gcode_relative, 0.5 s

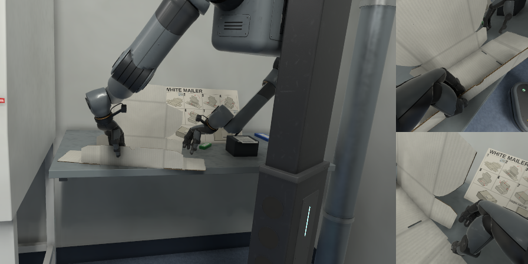R 443 -169 840, 21 24 -95, 90 -42 10, 46, tips 17 15 124, 26 78 124, 6 78 125, -15 79 121. L 516 143 849, -33 5 -94, -58 77 25, 0, tips 18 -40 121, 24 -55 123, 6 -55 122, -13 -53 121. Base. Camera -470 831 1224, 64 -74 -22, -74 -67 8

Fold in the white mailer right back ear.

T1 G91 G1 X-13.5 Y40.9 Z-7.3 A-2.3 B3.5 C-2.1 S46.3
T2 G91 G1 X0.7 Y0.4 Z-0.5
